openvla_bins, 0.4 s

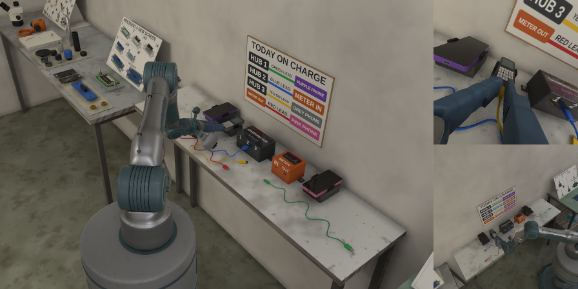R 13 -76 1984, 76 -3 64, 61 35 -71, 8. Base. Camera 2024, 1 -80 -59

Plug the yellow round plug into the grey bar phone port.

131 127 130 128 128 128 24 128 128 128
